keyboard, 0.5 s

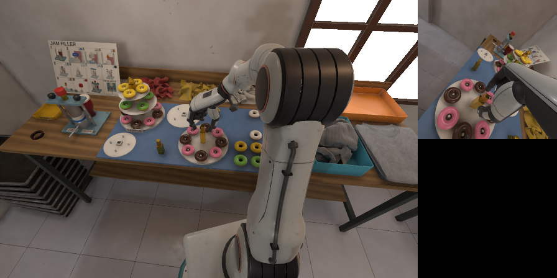R -28 599 576, -4 100 -2, -99 -3 16, 31, tips 21 30 177, 22 103 178, 9 62 104, -14 57 92, -31 56 81. Base. Camera 726, 0 76 65, 100 0 0

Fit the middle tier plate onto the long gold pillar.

> a7 r43 w13 middle 0 0 1 ring 0 0 1 little 0 0 2
